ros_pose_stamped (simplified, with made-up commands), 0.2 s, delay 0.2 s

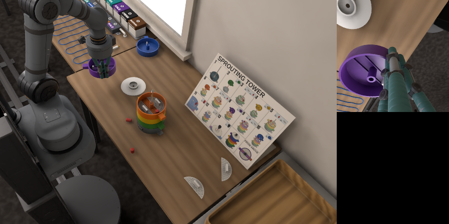R 357 225 145, 1 1 -100, -36 -93 -1, 10. Base. Camera -21 -618 1092, 41 44 -80, 79 -61 8
pose: {position: {x: 0.3575, y: 0.2254, z: 0.1453}, orientation: {x: -0.983, y: 0.185, z: -0.004, w: 0.005}}
gripper: {position: 0.0097}
base: {forward: 0.0000, left: 0.0000, turn_left: 0.000}

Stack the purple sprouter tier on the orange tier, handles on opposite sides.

pose: {position: {x: 0.3635, y: 0.1501, z: 0.2065}, orientation: {x: -0.944, y: 0.329, z: -0.003, w: 0.001}}
gripper: {position: 0.0004}
